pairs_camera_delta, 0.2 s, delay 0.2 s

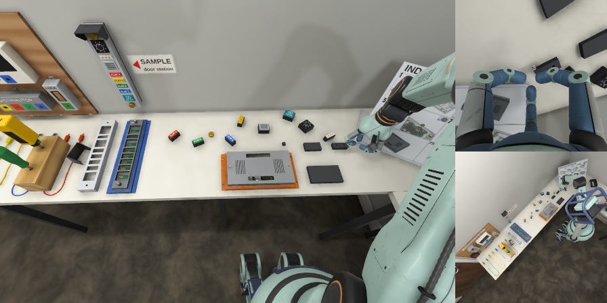R 475 -27 741, 0 48 88, -52 -75 41, 18, tips 0 -17 133, 14 8 132, -15 9 132. Base. Camera 682, 0 -52 -85

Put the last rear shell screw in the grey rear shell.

position x=+0 y=+0 z=-1 rotation rx=-2.0 ry=+0.0 rz=-0.1 grip=+1 thumb thumb_x=+0 thumb_y=+0 thumb_z=+0 index index_x=+1 index_y=+1 index_z=+0 middle middle_x=+0 middle_y=+0 middle_z=+0 | base forward=+0 left=+0 turn_left=+0.0
